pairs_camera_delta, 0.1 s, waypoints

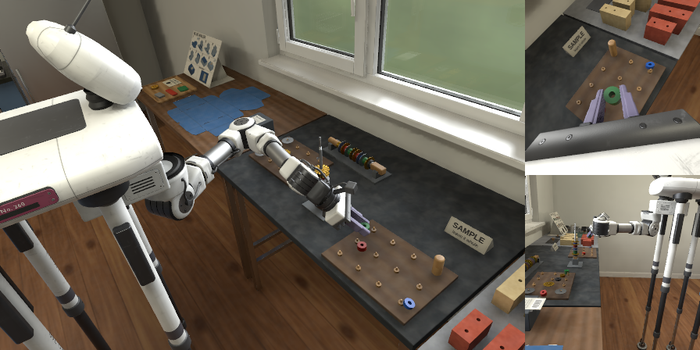R 277 141 1006, 78 58 25, -20 60 -78, 26. Base. Camera 902, -13 -80 -58

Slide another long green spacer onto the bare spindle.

position x=-27 y=-93 z=+31 rotation rx=-1.7 ry=-9.6 rz=-7.2 grip=-6 | base forward=+0 left=+0 turn_left=+0.0
